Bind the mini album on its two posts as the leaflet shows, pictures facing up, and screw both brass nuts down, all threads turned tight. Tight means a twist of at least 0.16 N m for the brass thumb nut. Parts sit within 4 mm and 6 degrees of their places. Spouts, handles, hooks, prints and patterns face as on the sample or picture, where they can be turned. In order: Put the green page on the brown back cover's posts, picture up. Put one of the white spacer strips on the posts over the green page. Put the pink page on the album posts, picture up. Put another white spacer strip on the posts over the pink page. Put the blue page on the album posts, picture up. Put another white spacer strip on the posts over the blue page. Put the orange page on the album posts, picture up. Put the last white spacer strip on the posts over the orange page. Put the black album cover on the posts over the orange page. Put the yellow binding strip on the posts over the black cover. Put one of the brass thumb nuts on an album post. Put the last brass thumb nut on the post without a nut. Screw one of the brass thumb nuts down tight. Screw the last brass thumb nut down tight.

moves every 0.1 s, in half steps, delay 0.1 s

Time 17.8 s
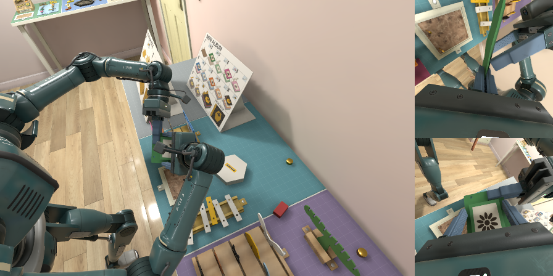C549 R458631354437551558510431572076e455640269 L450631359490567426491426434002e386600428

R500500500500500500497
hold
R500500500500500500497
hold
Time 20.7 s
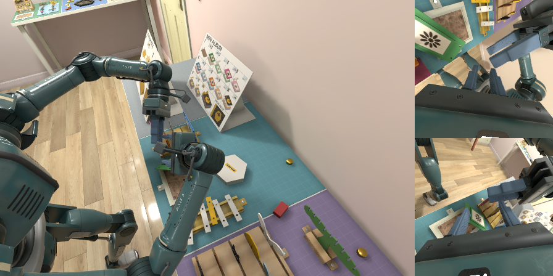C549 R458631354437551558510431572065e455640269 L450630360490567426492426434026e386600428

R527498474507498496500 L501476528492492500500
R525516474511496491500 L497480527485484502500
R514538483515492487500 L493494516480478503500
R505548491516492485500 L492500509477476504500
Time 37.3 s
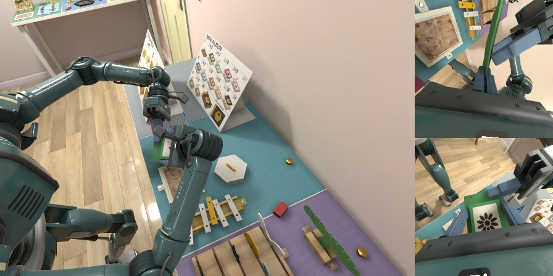C549 R458630355439561550517449584076e459633271 L451631361499549413489413451002e380606431

hold
R501498501
R501498501500500500497
hold
R500500500500500500497
hold
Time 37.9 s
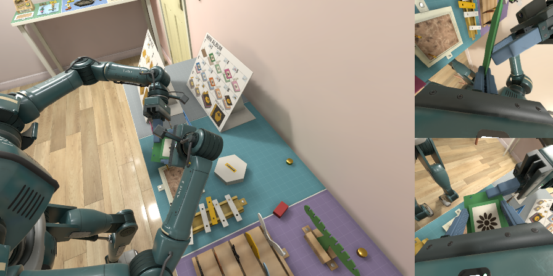C549 R458630355439561550517449584073e459632271 L451631361499549413489413451002e380606431

R500500500500500500497
hold
hold
R500498500500500500496
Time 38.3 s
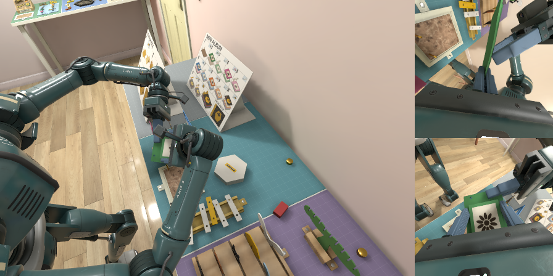C549 R458630355439561550517449584069e459632271 L451631361499550413490414451002e380606431

R499496499500500500509
hold
R499500499500500500497
R500500500500500500509
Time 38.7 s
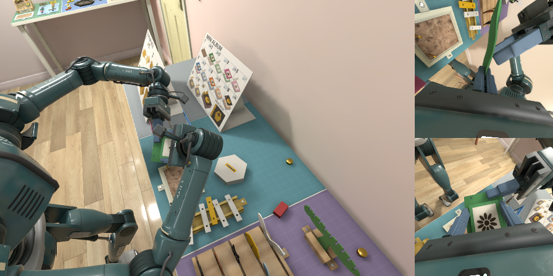C549 R458629355439561550517449584069e459632271 L451631361499549413489414451002e380606431

R500502500500500500490
R499502501
R497502503500500500505
R499500501500500500509
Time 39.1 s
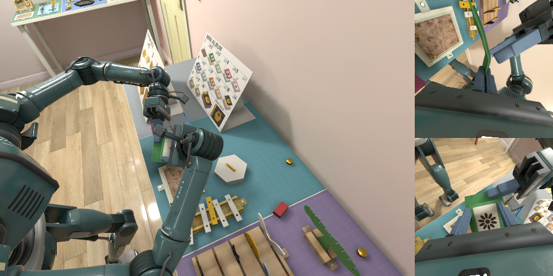C549 R458629355439561550517449584058e459632271 L451631361499549413489413451002e380606431

hold
hold
R500500500500500500538 L500500500
hold
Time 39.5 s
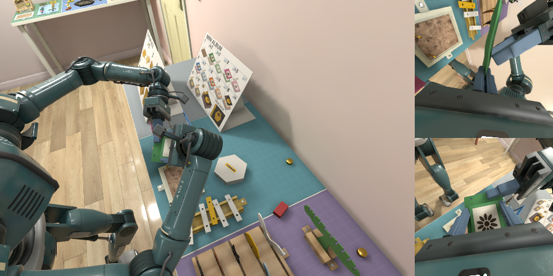C549 R458629355439561550517449584067e459632271 L451631361499549413489413451002e380606431

hold
hold
hold
hold
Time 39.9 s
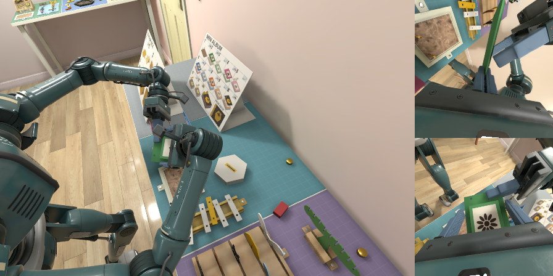C549 R458629355439561550517449584096e459632271 L451631361499549413489413451002e380606431

hold
R503506503
R506512505500498500500
R503510506
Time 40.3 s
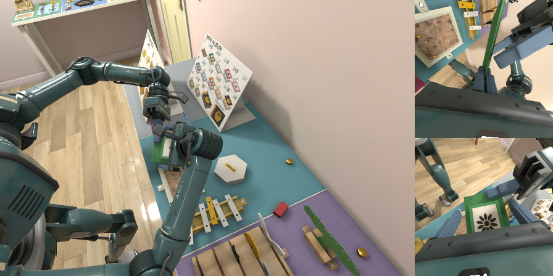C549 R458630355439561550517449584105e459632271 L451631361499549413489413451002e380606431

hold
R500500500
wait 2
R500500500500500500497
hold
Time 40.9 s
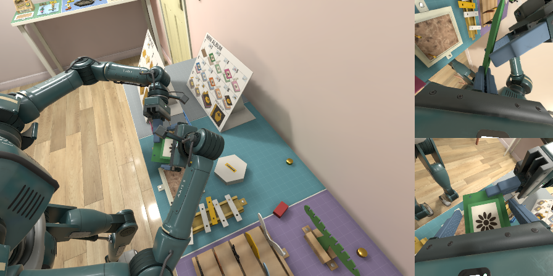C549 R459631356438561550517449584105e459632272 L451631361499549413489413451002e380606431

hold
R500500500500500500497
hold
R500500500500500500497
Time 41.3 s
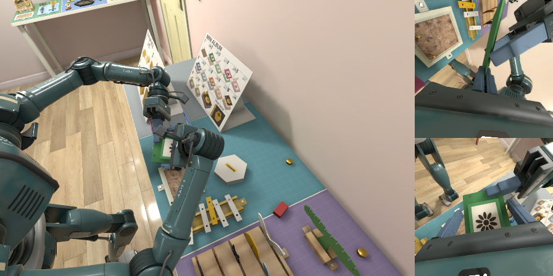C549 R459631356438561550517449584099e459632272 L451631361499549413489413451002e380606431

hold
R500500500500500500497
hold
hold
